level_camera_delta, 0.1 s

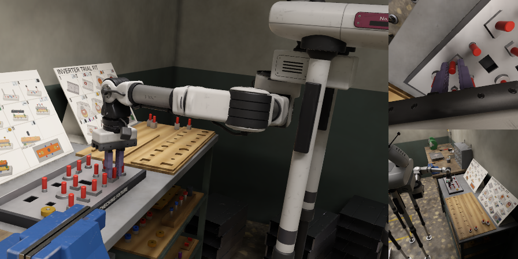R -184 385 963, 0 100 0, -74 0 -67, 18. Camera 1294, 2 25 97, 100 -9 0

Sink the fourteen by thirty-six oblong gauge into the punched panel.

R500500500500500500508
